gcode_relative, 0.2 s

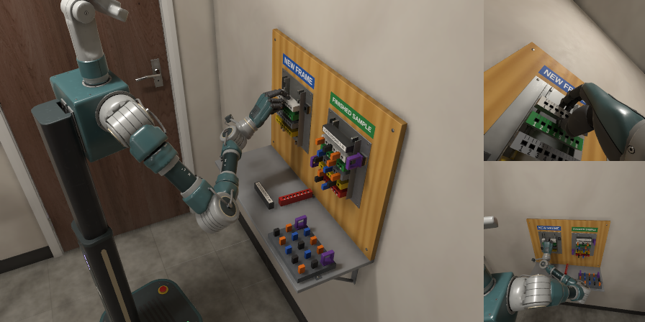R 597 -180 1222, 97 -22 -8, 8 -3 100, 13, tips 15 32 124, 23 60 125, 5 60 124, -10 43 56, -22 42 51. Base. Camera -280 -1131 1974, 46 64 -62, 80 -60 -3

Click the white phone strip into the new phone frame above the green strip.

G91 G1 X0.5 Y-0.1 Z-0.3 A0.0 B0.0 C0.0 S0.0
